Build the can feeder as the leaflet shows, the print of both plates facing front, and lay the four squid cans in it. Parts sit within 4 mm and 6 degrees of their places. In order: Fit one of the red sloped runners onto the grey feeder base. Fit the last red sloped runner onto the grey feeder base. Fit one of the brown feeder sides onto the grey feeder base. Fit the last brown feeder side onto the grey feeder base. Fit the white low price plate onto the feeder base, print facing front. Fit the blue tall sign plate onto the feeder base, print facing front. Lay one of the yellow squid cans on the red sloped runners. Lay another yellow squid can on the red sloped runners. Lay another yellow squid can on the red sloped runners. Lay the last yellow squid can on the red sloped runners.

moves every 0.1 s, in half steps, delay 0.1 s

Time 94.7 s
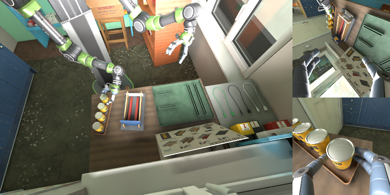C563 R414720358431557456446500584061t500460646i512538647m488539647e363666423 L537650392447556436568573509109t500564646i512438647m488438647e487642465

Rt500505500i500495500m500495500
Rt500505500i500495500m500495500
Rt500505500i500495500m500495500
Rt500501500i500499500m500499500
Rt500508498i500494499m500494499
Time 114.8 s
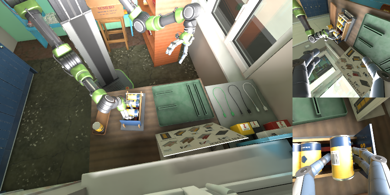C563 R467706325542589482495482402046t500469645i512532647m488532647e385643382 L537650392447556436568573509109t500564646i512438647m488438647e487643465

R496532500
R496524502
R496516502
hold
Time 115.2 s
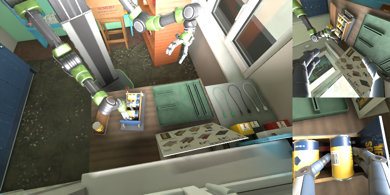C563 R467711325543589482495482402046t500469645i512532647m488532647e385643382 L537650392447556437568573509109t500564646i512438647m488438647e487643465

hold
hold
R498498502t500516497i500486497m500486497
Rt500505499i500495499m500495499
Rt500499500i500501500m500501500
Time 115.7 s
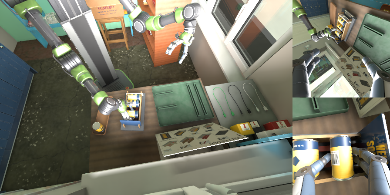C563 R467712325543589482495482402047t500468645i512532647m488532647e385643382 L537650392447556436568573509109t500564646i512438647m488438647e487643465

R498496502t500498500i500502500m500502500
R498484502t500497500i500503500m500503500
R496468502t500497500i500504500m500504500
R496438502t500493500i500506500m500507500
R494414502m500505500
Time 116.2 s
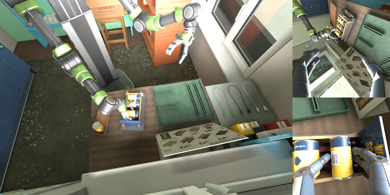C563 R467710325543589482495482402054t500465645i512536647m488535647e385643382 L537650392447556437568573509109t500564646i512438647m488438647e487643465

R486406498500502496500
R468414493500504488500
R431434480503512472500
R391452468503518456500
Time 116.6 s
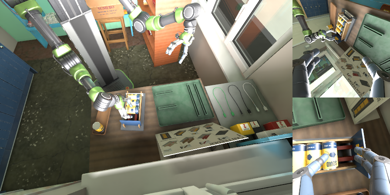C563 R466698325544588482495482402064t500459645i512540647m488540647e382646384 L537650392447556436568573509109t500564646i512438647m488438647e487642465

R357474457502522444500
R339490453498524436500
R332506450496526432500
R332518450492528430500
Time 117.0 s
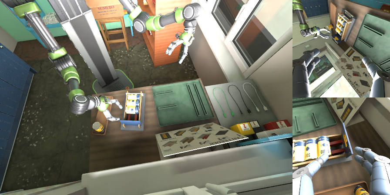C563 R446690319564573477479488403064t500459645i512540647m488540647e364657390 L537650392447556437568573509109t500564646i512438647m488438647e487643465

R336532451490528432500
R347542453490528436500
R373552462490522448500
R405558471491518462500
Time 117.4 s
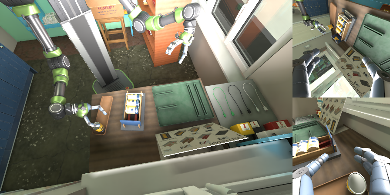C563 R423693311581547465463495407064t500459645i512540647m488540647e348663398 L537649392447556436568573509109t500564646i512438647m488438647e487642465

R442554484493512478500
R472542493496506490500
R490524500
R498512502
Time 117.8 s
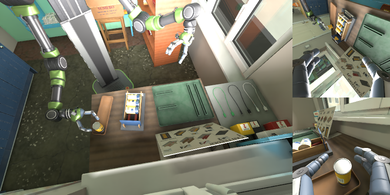C563 R408702305586526455454500411064t500459645i512540647m488540647e344663398 L537650392447556437568573509109t500564646i512438647m488438647e487642465

hold
hold
hold
hold
hold
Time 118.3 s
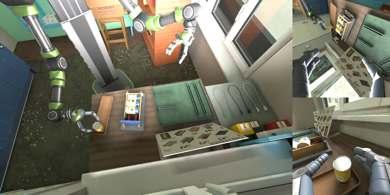C563 R407704305586526455454500411064t500459645i512540647m488540647e344663397 L537650392447556437568573509109t500564646i512438647m488438647e487642465

R500498502
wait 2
R500516502t500498501i500502500m500503500
R502536502
R502558502t500498500m500502500
R502568502
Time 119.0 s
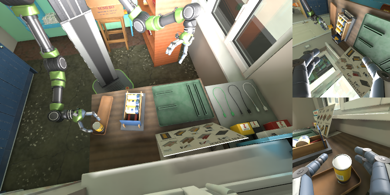C563 R408706306586526455454500411067t500457646i512541647m488542647e344662396 L537650392447556437568573509109t500564646i512438647m488438647e487642465

R500568502
R498558502
R498542502
R498526504
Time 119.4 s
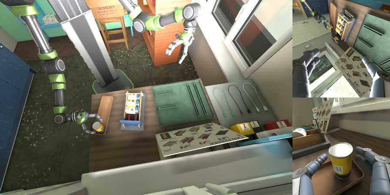C563 R408718305586526455454500411069t500456645i512542647m488542647e345659390 L537650392447556437568573509109t500564646i512438647m488438647e487642465

hold
hold
hold
hold
Rt500505500i500495500m500495500
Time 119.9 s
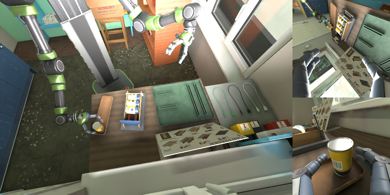C563 R408721306586526455454500411069t500456645i512542647m488542647e345658387 L537650392447556437568573509109t500564646i512438647m488438647e487642465

hold
Rt500505500i500495500m500495500
Rt500505500i500495500m500495500
Rt500505500i500495500m500495500
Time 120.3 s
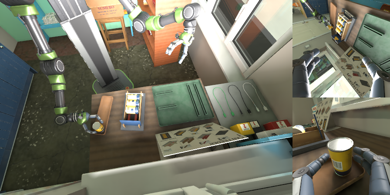C563 R408721306586526455454500411059t500461645i512537647m488537647e345658387 L537650392447556437568573509109t500564646i512438647m488438647e487642465

Rt500505500i500495500m500495500
Rt500505500i500495500m500495500
Rt500505500i500495500m500494500
Rt500504499i500497499m500496499
Rt500513497i500491498m500491498
Rt500521494i500485496m500485496
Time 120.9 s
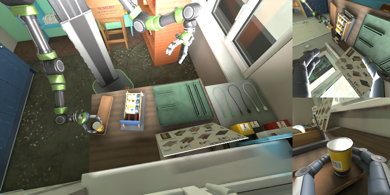C563 R408721306586526455454500411049t500466646i512532647m488532647e345658387 L537650392447556437568573509109t500564646i512438647m488438647e487642465

R498498500t500522494i500483496m500483496
Rt500522494i500482496m500482496
hold
hold
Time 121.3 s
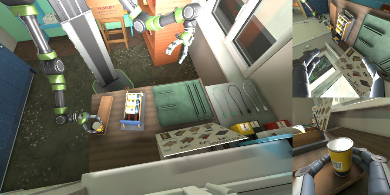C563 R408721306586526455454500411047t500468645i512532646m488532647e345658387 L537650392447556437568573509109t500564646i512438647m488438647e487642465

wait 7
R500494502
R500486502
R500474504
R502456504498498500500
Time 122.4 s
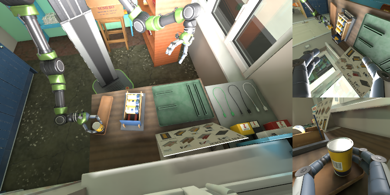C563 R408720305585526455454500411047t500468645i512532646m488532647e345658387 L537650392447556437568573509109t500564646i512438647m488438647e487642465

R520442511486490506500
R549432522465474515500
R581434539443458524500
R606438554423442531500
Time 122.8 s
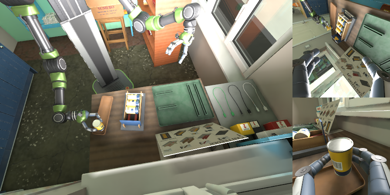C563 R413711307588526459461488409047t500468645i512532646m488532647e346661393 L537649392447556437568573509109t500564646i512438647m488438647e487642465

R618444564411430533500
R618446572407424533500
R612452576407420531500
R603456579407418529500
